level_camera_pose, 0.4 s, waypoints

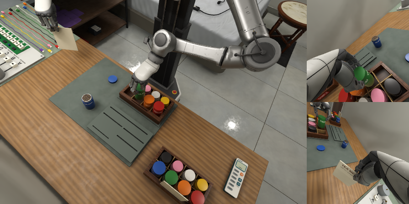R -424 547 726, 0 100 -1, 7 -1 -100, 0, tips 18 46 133, 25 60 134, 7 58 132, -11 43 71. L -1 621 454, 0 100 -2, 66 2 75, 42, tips 14 -20 134, 27 -78 135, 7 -79 135, -11 -46 60. Base. Camera 770, 8 85 52, 100 -10 0
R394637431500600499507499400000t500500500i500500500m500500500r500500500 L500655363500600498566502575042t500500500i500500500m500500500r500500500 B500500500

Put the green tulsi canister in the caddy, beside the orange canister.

R394637432500600499508499400000t504520491i498490496m499491495 L500666364499600498566502575027t504459486i497520495m500521492r500501501
